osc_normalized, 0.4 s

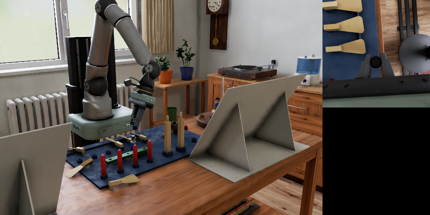R 421 -32 52, 0 -41 -91, -100 0 0, 19. Base. Camera 1387 -678 431, -75 61 -26, 63 77 -1

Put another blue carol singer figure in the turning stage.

[0.048, 0.567, 0.175, -0.001, -0.002, 0.019, 1.00, 0.000, 0.000, 0.000]
